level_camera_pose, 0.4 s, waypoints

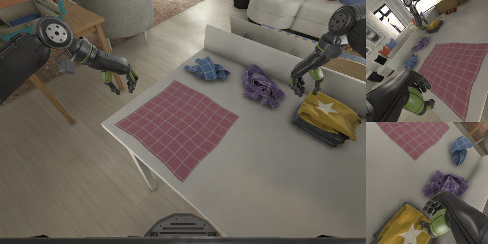R 428 417 428, 47 82 -33, -66 57 49, 25, tips 15 27 124, 21 67 125, 4 67 125, -13 67 121, -27 69 109. L -194 394 416, 0 100 0, -94 0 -34, 25, tips 15 -26 125, 21 -67 125, 4 -67 125, -13 -67 122, -28 -69 109. Base. Head 0 54. Camera 1375, 0 81 59, 100 0 0
R607604357547582467434557549025t500500500i500500500m500500500r500500500l500500500 L451599354500600500406500466025t500500500i500500500m500500500r500500500l500500500 B500500500 E500500

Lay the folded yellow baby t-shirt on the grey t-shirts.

R605595353525593472453537581024i499501500 L452599354500600500406500466026
